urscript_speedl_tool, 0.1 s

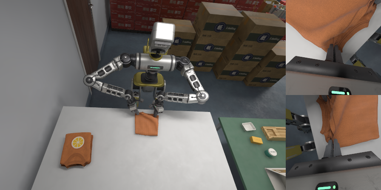R 60 1058 640, 41 89 -21, 2 -24 -97, 5. L 208 1067 632, -9 96 -25, -35 21 91, 3. Base. Camera 1892, 8 78 62, 100 -10 0

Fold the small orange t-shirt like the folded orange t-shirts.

speedl(in_tool([0.000, 0.000, 0.000, 0.00, 0.00, 0.00]), a=5) # right
rq_move(251) # right
speedl(in_tool([0.007, -0.004, -0.014, 0.00, 0.00, 0.00]), a=5) # left
rq_move(254) # left
set_base([0.000, 0.000, 0.00])
